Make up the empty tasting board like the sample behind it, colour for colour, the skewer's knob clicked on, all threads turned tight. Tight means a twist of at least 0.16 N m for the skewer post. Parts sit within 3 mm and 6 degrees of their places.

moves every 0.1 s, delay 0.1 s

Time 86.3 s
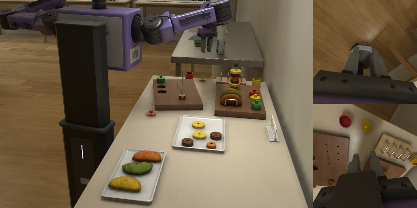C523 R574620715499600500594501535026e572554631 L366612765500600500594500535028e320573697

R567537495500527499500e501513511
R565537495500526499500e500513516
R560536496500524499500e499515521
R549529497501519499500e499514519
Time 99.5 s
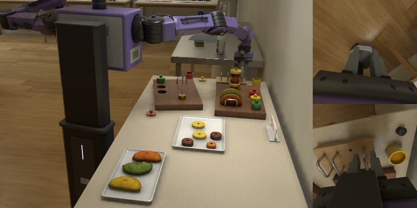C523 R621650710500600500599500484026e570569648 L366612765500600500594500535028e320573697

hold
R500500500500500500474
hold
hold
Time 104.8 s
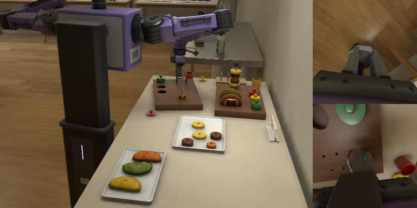C523 R534650698500600501497499600005e574563631 L366612765500600500594500535028e320573697

R500501500500500500517
Re501504498
hold
hold
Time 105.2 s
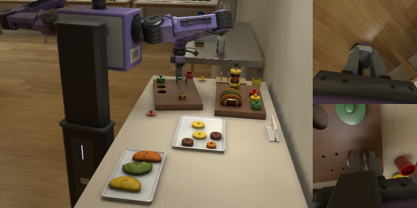C523 R534651698500600502497498600022e574564630 L366612765500600500594500535028e320573697

R500496500
R500492500
R500481500
R500469500
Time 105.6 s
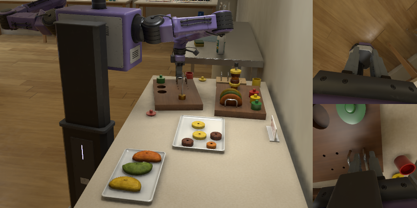C523 R534649698500600501497499600022e574564630 L366612765500600500594500535028e320573697

R501455503
R503443507
R504434511
R505430513
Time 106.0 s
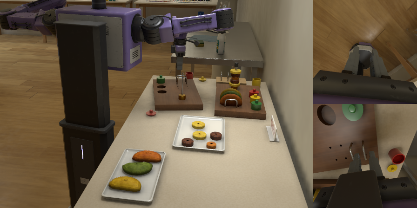C523 R535635700500600502497498600022e573561627 L366612765500600500594500535028e320573697

R505436512e496481502
R504448510
R503466507
R502482504
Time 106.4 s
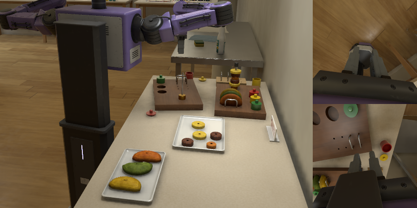C523 R536615703500600502497498600022e572555626 L366612765500600500594500535028e320573697

hold
hold
hold
hold
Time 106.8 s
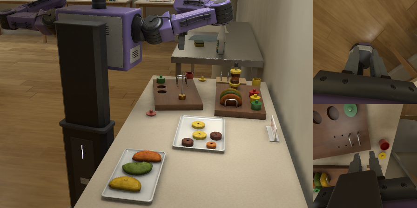C523 R537612704500600502497498600022e572553627 L366612765500600500594500535028e320573697

hold
hold
B500500497
B501500492
B502500484
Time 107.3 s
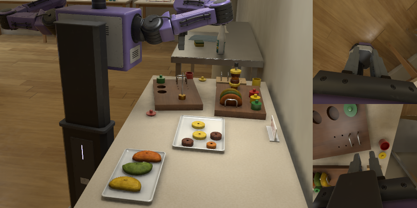C523 R537612704500600502497498600022e572553627 L366612765500600500594500535028e320573697

B503500477
R501500499 L502500501 B504500470
R501500499 B505500464
R501500499 B505500457
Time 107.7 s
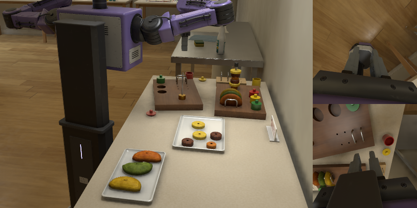C523 R542612699500600501503499600022e572553620 L375612770500600500596500529028e325573705

B506500451
R501500499 B507500446
B508500441
L501500500 B508500436
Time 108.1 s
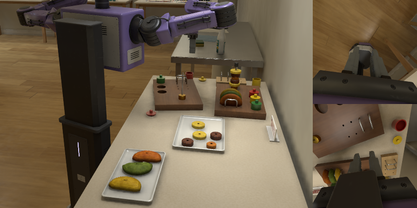C523 R551612686501600501517498599022e571553603 L396612780500600500599500515028e338572722

B509499431
L501499499 B509499426
B510499423
R500500499 B510499420
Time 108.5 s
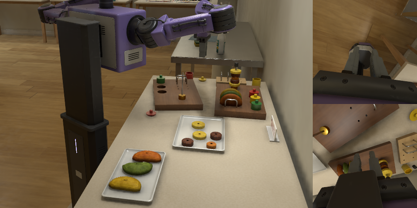C523 R562612665501600501536499593022e564553581 L429612788500600500600500496028e360572743

L501500500 B511499418
R500500499 L501500500 B511499415
B511499413
B511499412
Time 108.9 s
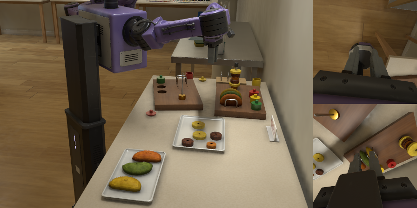C523 R569612639501600501557499582022e552553556 L469612790500600500596500472028e391572763

B511499412
B511499412
B511499412
B512499413
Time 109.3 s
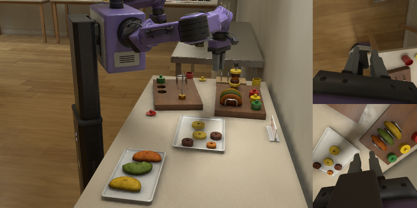C523 R570612609501600501576499565022e531553533 L511612780500600500586500448028e429572774

B511499415
B511499417
B510499420
B510499423
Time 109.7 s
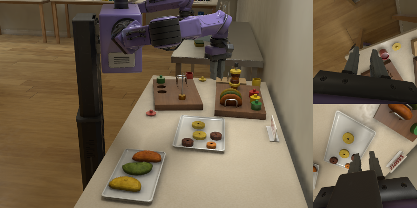C523 R563612581501600500590499544022e507553517 L549612761500600500570500429028e468572776

B509499427
B509499431
B508499436
L499500501 B507499441
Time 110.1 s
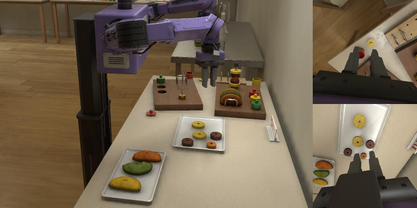C523 R551612559502600500597498524022e483553509 L577612738500600500553500415028e501572770

B507499446
R500499501 B506499451
B506499457
B505499464
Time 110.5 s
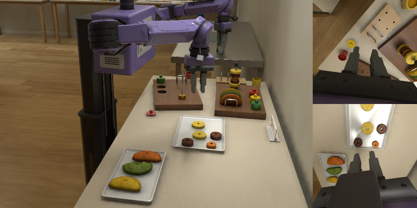C523 R540612544502600500600498508022e464553506 L594612717500600500539500408028e524572760

B504499471
L500500501 B502499477
R500500501 B502500483
L498499502 B501500490
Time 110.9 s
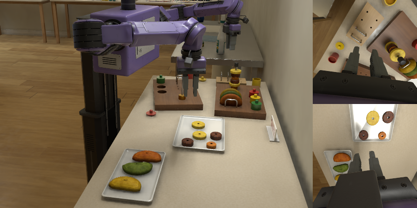C523 R533612537501600500600499499022e454553505 L602612704500600500530500405028e536572754

hold
L500500501
hold
hold
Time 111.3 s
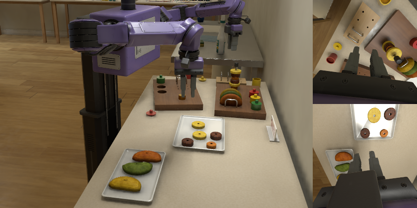C523 R531612535501600500600499497022e452553505 L603612702500600500529500404028e538573752

R500500500
hold
hold
L506504499500498500500
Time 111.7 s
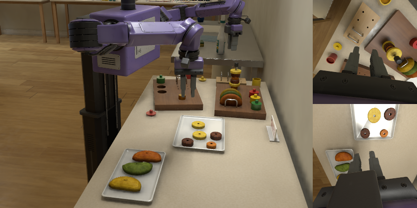C523 R531612535501600500600499497022e452553505 L603612702500600500529500404028e538573752

L514509499500495500500
L527519497500489500500
L538529495500485500538
L547538494500481500500
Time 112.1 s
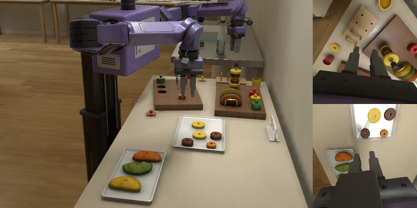C523 R531612536502600500600498497022e452553505 L608615701499600500535500406028e540570751

L552544493500480499500
L553547493500479499500
L553549493500479499500
L550549494500480499500
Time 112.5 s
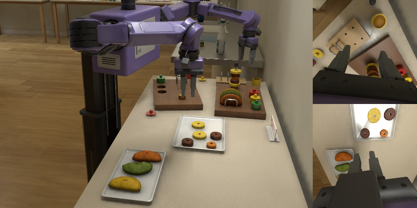C523 R531612536502600500600498497022e452553505 L624629699499600500555501417066e551562742

L545547494500482498500
L536538495500486498500
L525528496500490498500
L515516498
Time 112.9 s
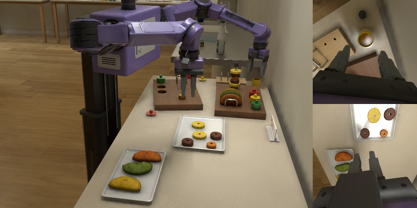C523 R531612535501600500600498497022e452553505 L638643697499600500570501429066e564561728

hold
hold
hold
hold
L499500503
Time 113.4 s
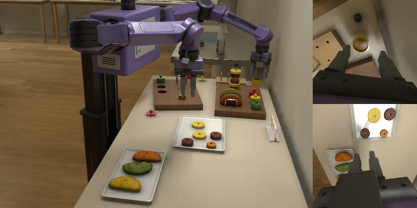C523 R531612536502600500600498497022e452553505 L640646697500600500572500431066e566563724

L498500507
L497500510
L497500511
hold
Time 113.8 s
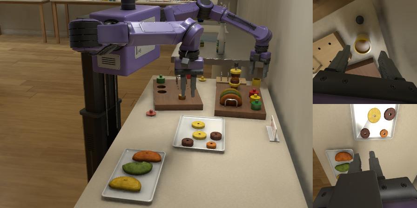C523 R531612536501600500600499497022e452553505 L640646699500600500573500431066e566563725

hold
hold
hold
L500504501
L500509501
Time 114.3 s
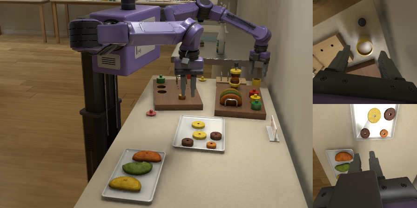C523 R531612536501600500600499497022e452553505 L640646700500600500572500431066e565563727

L500518501e503511498
L500524500e505512495
L500524500e505512495
L500520500
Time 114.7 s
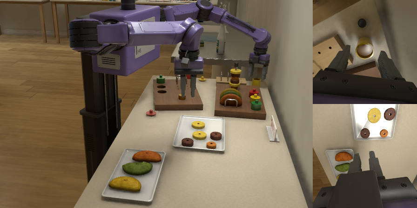C523 R531612536502600500600498497022e452553505 L640651701500600500572500431066e566565726

L500512500
hold
hold
L500500500500499500475
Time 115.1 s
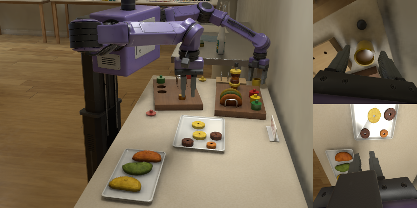C523 R531612536502600500600498497022e452553505 L640656701500600500572500431066e567567725

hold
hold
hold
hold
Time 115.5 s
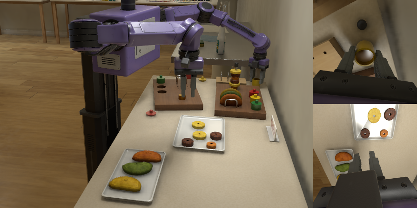C523 R531612536501600500600499497022e452553505 L640656701500600500573500432045e567567724

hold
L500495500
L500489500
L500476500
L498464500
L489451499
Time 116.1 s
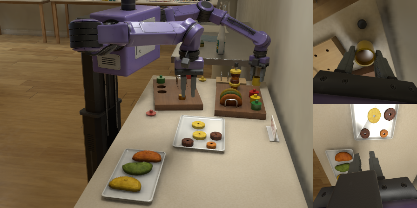C523 R531612536501600500600499497022e452553505 L640652701500600500573500432045e566566725

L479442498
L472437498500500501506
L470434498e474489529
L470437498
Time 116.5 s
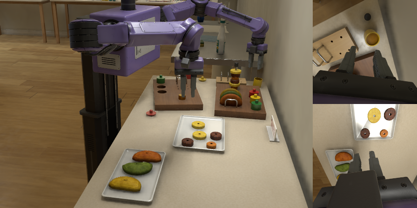C523 R531612536501600500600499497022e452553505 L634634700501600500573499432041e560560733

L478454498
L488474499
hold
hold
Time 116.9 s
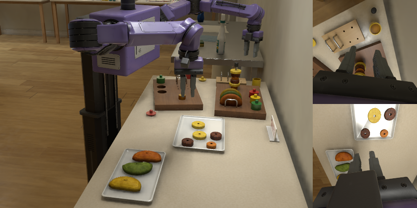C523 R531612536501600500600499497022e452553505 L627620700500600500573500432041e554558739

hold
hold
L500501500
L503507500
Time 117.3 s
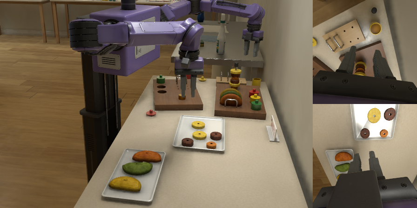C523 R531612536501600500600499497022e452553505 L627619700499600500573500432041e554558739

L508516500
L515531501
L521545501500500500525
L525555502500500499500
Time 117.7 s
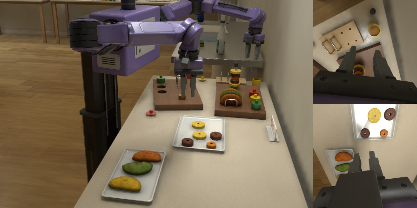C523 R531612536502600500600498497022e452553505 L630625700499600500573501432041e556558737

L526558502
L522549502
L516536501
L509521501
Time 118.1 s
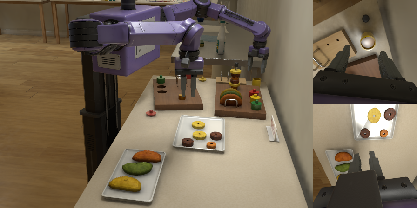C523 R531612536502600500600498497022e452553505 L638642700499600500573501432066e563561729

hold
L501503500
hold
hold
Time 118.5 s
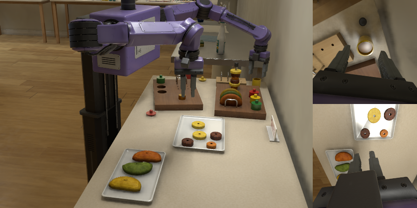C523 R531612536502600500600498497022e452553505 L639646700500600500573500432066e565563727

L500504500
L501509500
L501518500
L501525500
L501525500
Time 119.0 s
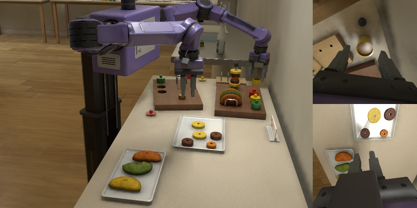C523 R531612536502600500600498497022e452553505 L639649700500600500573500432066e565564726

L500521500
L500512500
hold
hold
